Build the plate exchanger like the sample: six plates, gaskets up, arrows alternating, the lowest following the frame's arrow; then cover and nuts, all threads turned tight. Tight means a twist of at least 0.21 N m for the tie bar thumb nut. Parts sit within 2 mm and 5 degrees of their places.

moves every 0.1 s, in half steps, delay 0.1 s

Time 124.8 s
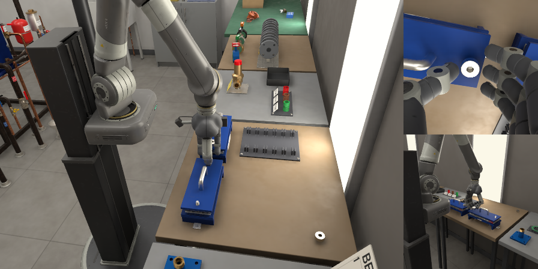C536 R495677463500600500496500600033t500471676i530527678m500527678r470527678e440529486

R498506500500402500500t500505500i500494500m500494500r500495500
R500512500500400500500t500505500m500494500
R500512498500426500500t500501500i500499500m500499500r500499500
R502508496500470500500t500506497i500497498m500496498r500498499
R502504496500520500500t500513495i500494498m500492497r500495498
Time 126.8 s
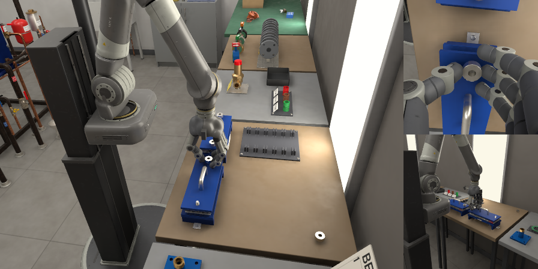C536 R495679463500600500597500475023t500477676i530517677m500524679r470519677e443530490

R502500500500576500500t500501499m500497499
R502498498500536500500t500501500i500499500m500500501r500499500
R504498497500484500500t500499500i500501500m500502500r500501500
R502498496500436500500t500498500i500503500m500503500r500503500
R502498498500408500500t500497499i500504500m500504499r500504500
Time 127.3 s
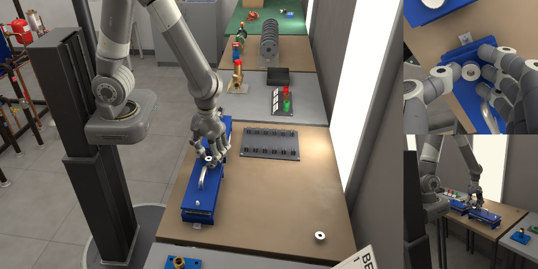C536 R495679463499600500585500448027t500475676i530518677m500525679r470520677e444530491

R502498500500400500500t500497499i500504500r500504500
R500498500500400500500
R500496502500400500500t500499500
R500492502500400500500i500504501m500500501r500502501
R500492500500400500500t500499501i500504501m500499500r500502501
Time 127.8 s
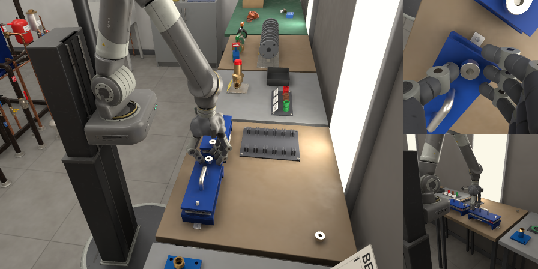C536 R495678463500600500592500540033t500472675i530522677m500528678r470524677e442530488

R500494500500400500500r500502501
R500496500500402502500
R498498500500402502500i500501500r500501500
R498500500500400500500r500501500
R498500500502400500500i500501500
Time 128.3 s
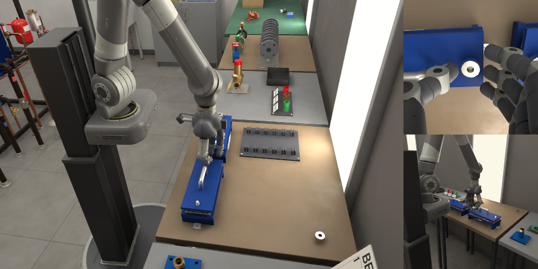C536 R495677463500600499520501598034t500471676i530526678m500528678r470526678e440529487

R500502500500400500500t500502500i500499500m500498500r500499500
R500506500500400500500t500505500i500496500m500495500r500495500
R498510500500400500500t500505500m500495500
R500512498500420500500t500505500i500496500m500495500r500495500
R502508498500462500500t500503499i500499500m500499500r500499500
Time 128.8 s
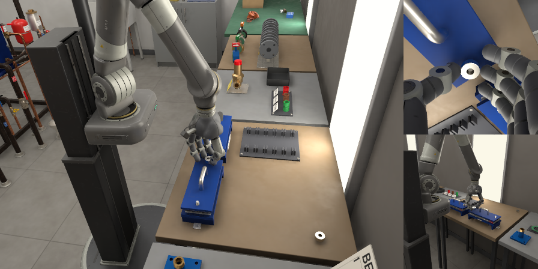C536 R495679463500600500432500573026t500474676i530523678m500523678r470523678e440530484

R504504498500490500500t500510496i500497499m500495498r500497499
Rt500516494i500494498m500491497r500494498
Rt500516494i500493498m500490497r500493498
Ri500494498m500487496r500494498
Rt500512496i500497499
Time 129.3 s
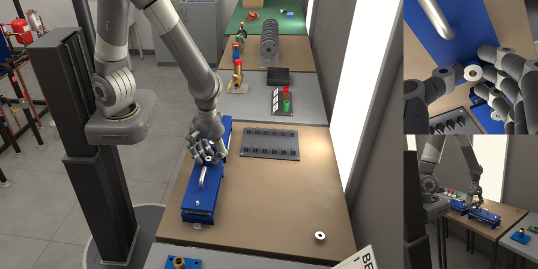C536 R496679462500600500424500565022t500479675i530516676m500525678r470516676e441530483

R498500500500520500500t500509497i500500501m500490497r500500501
R498500500500562500500t500507498i500502501m500491498r500502501
R498500500500590500500t500506498
R498500500500598500500t500505499i500502501m500492499r500503501
R498502500498600500500t500503499i500503501m500493498r500503501
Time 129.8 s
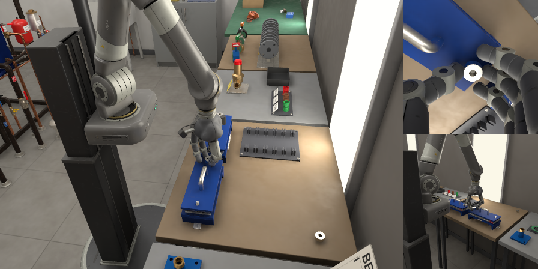C536 R495679462500600500465500594023t500479675i530516676m500525679r470516676e442530484

R498502500498600500500t500502500
R500502502500600500500t500501500i500503501m500494499r500502501
R500502500500600500500
R498502500500600500500m500495499
R498502502500600500500t500501499i500501500r500502500
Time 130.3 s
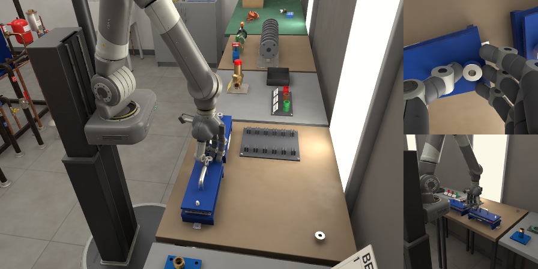C536 R495679462499600500558500582024t500477676i530520678m500525679r470519678e443530486

R500500500500600500500i500501500
R500500500500600500500m500496499
R500502502498598500500t500504499m500494498r500499500
R500502502498598500500t500507498i500498499m500492497r500498499
R500500502500600500500t500510497i500496499m500491497r500496499e506500517
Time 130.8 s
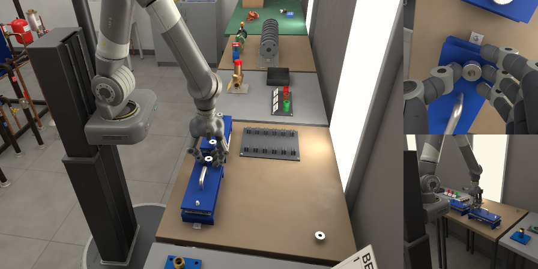C536 R495680463499600500600501499024t500477676i530521678m500523678r470520678e444530489

R500500502500600500500
R502498500500584500500t500505499i500499500m500495499r500499500
R504496498500544500500t500500499i500502501m500499500r500502501
R504496497500496500500t500498500i500504501m500501500r500504501
R504498497500442500500t500497499i500505500m500502499r500505500
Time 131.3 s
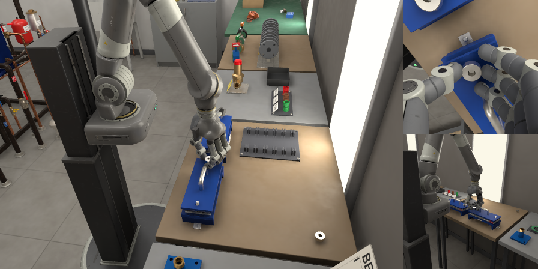C536 R495679463499600500578501437025t500476676i530519677m500524678r470518677e445530492

R502498498500408500500t500497500i500505500m500504500r500505500
R502498500500398500500t500498500i500504500m500503500r500504500
R500498500500398500500t500498500i500503500r500503500
R500496500500400500500
R500492502500400500500
